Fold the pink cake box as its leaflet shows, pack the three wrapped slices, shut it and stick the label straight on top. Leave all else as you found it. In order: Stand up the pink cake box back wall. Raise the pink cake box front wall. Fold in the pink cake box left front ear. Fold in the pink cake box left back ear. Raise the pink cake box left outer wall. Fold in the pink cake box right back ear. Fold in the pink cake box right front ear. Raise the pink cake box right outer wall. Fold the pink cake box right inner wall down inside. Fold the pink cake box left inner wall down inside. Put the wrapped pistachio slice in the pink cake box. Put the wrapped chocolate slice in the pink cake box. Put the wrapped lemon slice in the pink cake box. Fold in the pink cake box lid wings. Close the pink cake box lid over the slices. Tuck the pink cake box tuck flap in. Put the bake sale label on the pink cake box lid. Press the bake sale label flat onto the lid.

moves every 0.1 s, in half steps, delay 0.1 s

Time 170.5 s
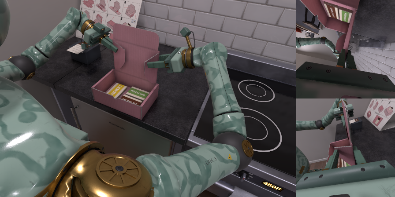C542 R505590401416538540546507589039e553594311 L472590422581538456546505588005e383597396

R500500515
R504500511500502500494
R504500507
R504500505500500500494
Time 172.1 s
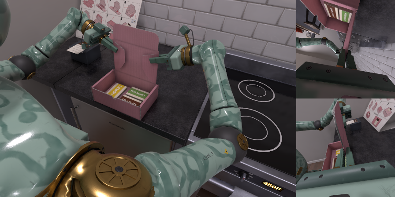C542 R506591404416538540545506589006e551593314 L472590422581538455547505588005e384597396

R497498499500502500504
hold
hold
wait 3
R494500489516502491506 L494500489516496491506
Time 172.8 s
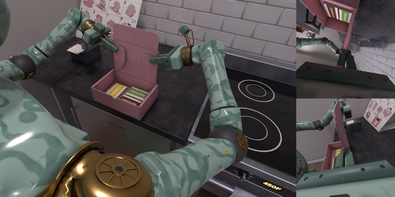C542 R506590404417538540545505589006e551593314 L472590422581538455547503588005e384597396

R487500479531502484500e504530467 L489500478533496483500
R485502471540502479500 L485504473540498479500
R485506473540500479500 L486508475540498479500
R486510475538500480500 L488512476537498478500e480556464
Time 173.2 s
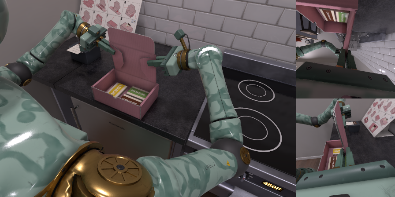C542 R503591399422537550544478587006e552599306 L469591417586537464546476586006e378606392

R486512477538500480500 L488514476537498478500e485558461
R486516477540500479500 L489518478539498477500
R487518479540500479500 L490522480540498479500
R490520480540502479500 L490524482540496479500
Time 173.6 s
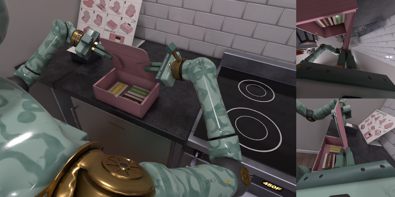C542 R500595393427533560537445575006e552607297 L467595412592531474539444573006e375617384

R490522482540502479500 L490528482540496479500
R491524484538500480500 L491530484540498479500
R491528486538500480500e470550463 L493532485539498477500
R492530488538500482500e461554464 L494534489537498478500
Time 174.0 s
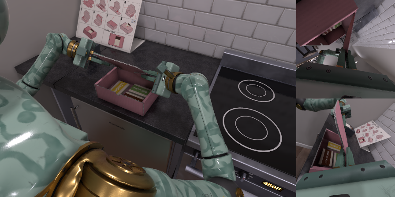C542 R498600390431527568528424558006e547617289 L465600408595524482530423556006e374627372

R494530489536500482500 L495534491536498480516
R496518493522500489500 L496524495522500489500
L495512497508500498520
L486504502e495500497
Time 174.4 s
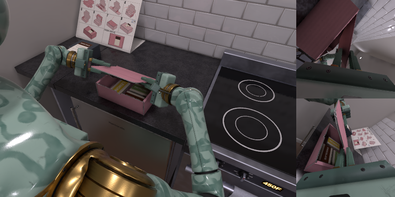C542 R497604389434521572521413544006e542623285 L464605407597518485523412542038e375632365

L474506504498500501504e488500495
L466506506
L461502508
L444496514
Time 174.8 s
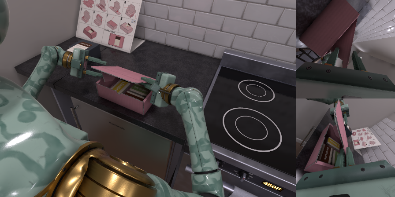C542 R497604389434521572521413545006e542623285 L457606409597519485523413543042e371632364

L432486517501498502500
L455456510502488514500
L491424499502476527504e467458548
L515414489502468533500e481444567
